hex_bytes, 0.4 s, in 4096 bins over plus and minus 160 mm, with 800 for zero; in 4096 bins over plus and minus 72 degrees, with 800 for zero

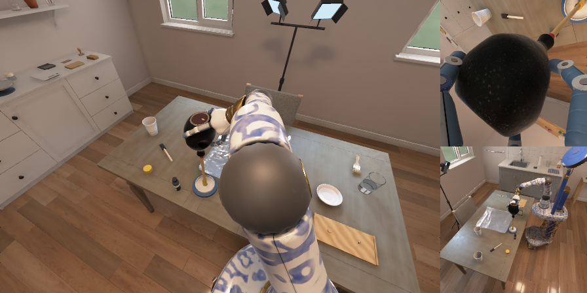R -62 438 485, -66 68 31, -8 35 -93, 128, tips 0 -78 147, 51 32 148, -67 42 147. Base. Head 17 47. Camera 844, 0 73 68, 100 0 0

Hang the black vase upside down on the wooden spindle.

85082A84B80080080033F8007F38007F18028008117F7800800800800800800
